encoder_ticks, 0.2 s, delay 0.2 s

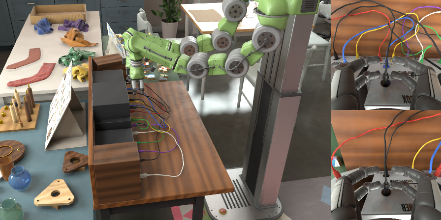R joints 12 16 46 44 130 134 28, 592 -303 119, 0 0 -100, -1 100 0, 22, tips 19 -19 131, 18 19 130, -18 19 131, -18 -19 130. L joints -28 37 28 43 128 138 66, 591 -72 167, 0 0 -100, -1 100 0, 22, tips 18 19 131, 18 -19 131, -18 -19 131, -18 19 131. Torso joints 739. Base. Camera 735 1472 1022, -15 -84 -53, -98 18 1
2180,2234,2569,2551,3530,3575,2367,22,19,-19,131,18,19,130,-18,19,131,-18,-19,130,1730,2471,2371,2534,3500,3617,2798,22,18,19,131,18,-19,131,-18,-19,131,-18,19,131,739,0,0,2048

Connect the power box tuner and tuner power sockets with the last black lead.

2196,2057,2801,2578,3400,3746,2221,21,19,-19,131,18,19,130,-18,18,131,-18,-19,130,1699,2305,2632,2530,3327,3832,2656,21,18,18,130,18,-19,131,-18,-19,131,-18,19,131,739,-1,0,2048
